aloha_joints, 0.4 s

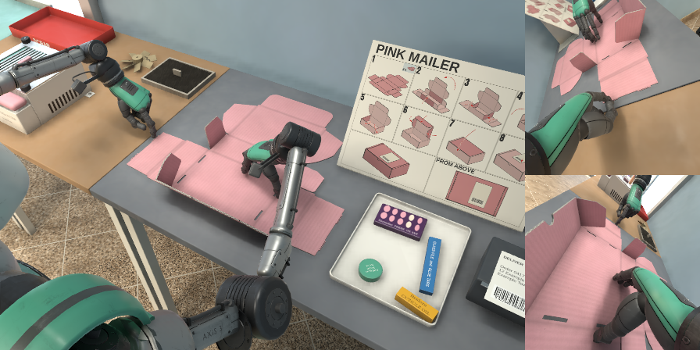R joints 59 14 -27 66 61 -83 -54, 619 -81 15, 2 2 -100, 27 96 3, 96, tips 16 -11 123, 21 106 124, 4 106 125, -13 107 122, -28 104 102. L joints 94 44 -92 51 116 -72 -73, 620 320 21, -4 17 -98, -27 95 18, 0, tips 32 -78 94, 26 -102 123, 5 -40 64, -10 -37 58, -22 -38 54. Torso joints 195. Base. Camera 29 -494 783, 57 40 -72, 53 -85 -5
[1.635, 0.766, -1.610, 0.895, 2.028, -1.253, -1.271, 0.00, 0.032, -0.078, 0.094, 0.026, -0.102, 0.123, 0.005, -0.040, 0.064, -0.010, -0.037, 0.058, -0.022, -0.038, 0.054, 1.028, 0.241, -0.464, 1.157, 1.059, -1.451, -0.934, 1.00, 0.016, -0.011, 0.123, 0.021, 0.106, 0.124, 0.004, 0.106, 0.125, -0.013, 0.107, 0.122, -0.028, 0.104, 0.102, 0.195, 0.000, 0.000, 0.000]

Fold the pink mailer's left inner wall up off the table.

[1.495, 0.774, -1.492, 0.745, 2.294, -1.253, -1.543, 0.00, 0.032, -0.078, 0.094, 0.031, -0.118, 0.118, 0.005, -0.040, 0.064, -0.010, -0.037, 0.058, -0.021, -0.037, 0.055, 1.032, 0.231, -0.480, 1.115, 1.045, -1.448, -0.940, 1.00, 0.019, -0.008, 0.123, 0.021, 0.106, 0.124, 0.003, 0.107, 0.127, -0.013, 0.107, 0.122, -0.028, 0.104, 0.102, 0.193, 0.000, 0.000, 0.000]
